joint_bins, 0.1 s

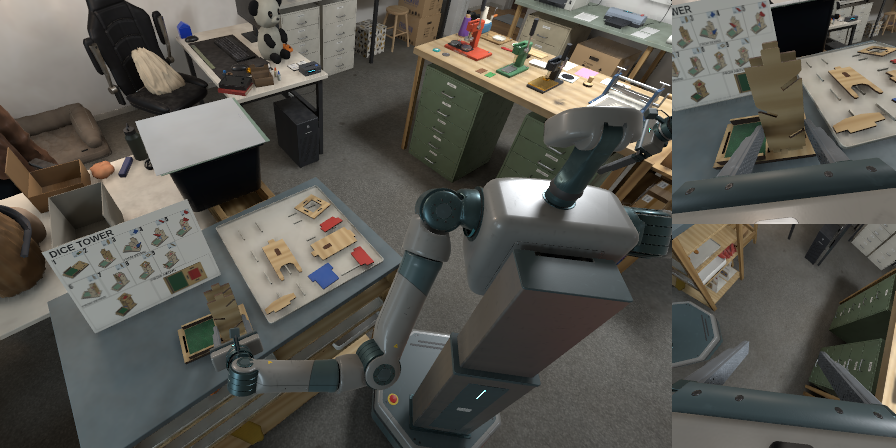R joints 49 67 -15 121 -87 98 -25, 528 -380 359, 39 33 -86, 88 -39 25, 128. L joints -43 10 109 81 -88 80 -67, -141 789 80, 69 48 -53, 57 -82 0, 75. Torso joints 804. Base. Camera -572 422 1087, 66 8 -75, 14 -99 2

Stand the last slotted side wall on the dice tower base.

128 128 128 128 128 128 128 255 131 129 132 118 137 132 116 129 128 128 128 128
